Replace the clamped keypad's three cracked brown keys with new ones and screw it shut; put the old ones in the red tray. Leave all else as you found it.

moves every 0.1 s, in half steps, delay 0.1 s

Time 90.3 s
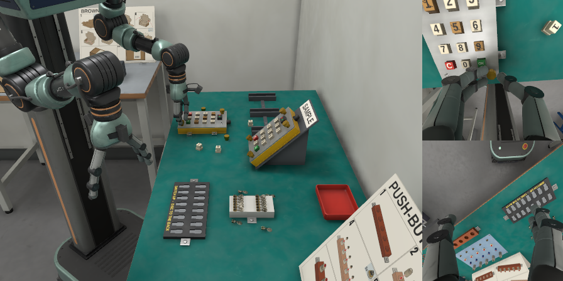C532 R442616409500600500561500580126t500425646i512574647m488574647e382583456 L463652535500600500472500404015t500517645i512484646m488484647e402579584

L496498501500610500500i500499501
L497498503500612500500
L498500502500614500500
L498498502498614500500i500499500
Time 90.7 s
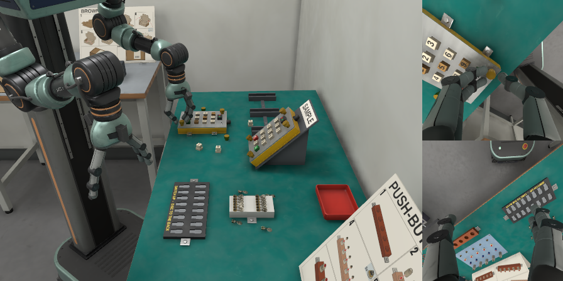C532 R442616409500600500561500580126t500425646i512574647m488574647e382583456 L463652536500600501410500457018t500518645i512483647m488483647e401579584

L498498502498610500500
L499498504500614500500
L499500504500612500500
L498498502500614500500
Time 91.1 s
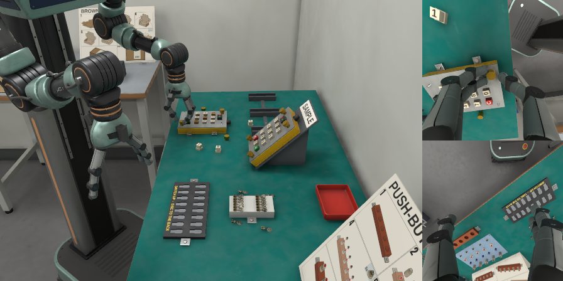C532 R442616409500600500561500580126t500425646i512574647m488574647e382583456 L463652536500600500408500539018t500518645i512482647m488483647e402578585

L500498502500612500500
L500498502500610500500
L500500502500612500500
L500500500500612500500
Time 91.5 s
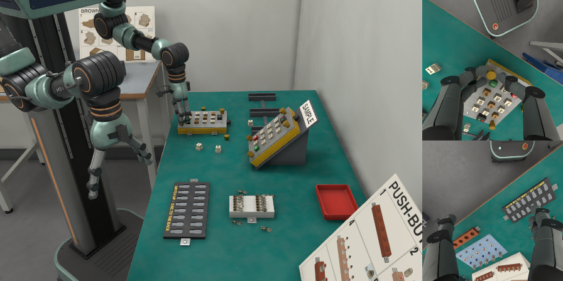C532 R442616409500600500561500580126t500425646i512574647m488574647e382583456 L463652537500600500468500595019t500518645i512482647m488483647e402578585

L502498500500614500500
L500498500500614500500
L500498500500610498500
L500498500500610498500
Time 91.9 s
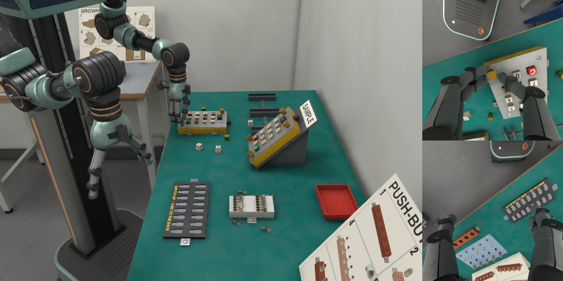C532 R442616409500600500561500580126t500425646i512574647m488574647e382583456 L464652536500600500550500587019t500518645i512482647m488483647e403579585

L500500500500610500500
L500502500500612500500
L500502498500612500500
L498502498500614500500
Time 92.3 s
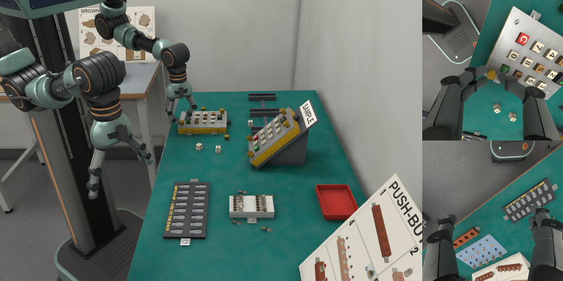C532 R442616409500600500561500580126t500425646i512574647m488574647e382583456 L464653536500600500597500523019t500518645i512482647m488483647e403579585

L498500498500592500500
L498500500500548500500
hold
hold
